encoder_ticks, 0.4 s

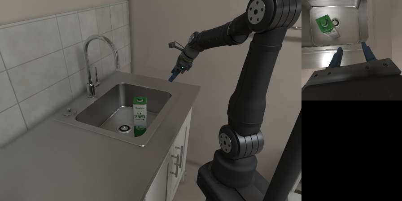R joints 4 5 106 27 46 103, 489 36 339, 44 29 -85, 79 -58 21, 60. Camera -414 509 783, 80 -32 -50, -36 -93 0
2099,2110,3252,2358,2568,3222,60

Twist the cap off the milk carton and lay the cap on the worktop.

1908,2226,3136,2141,2687,3398,60
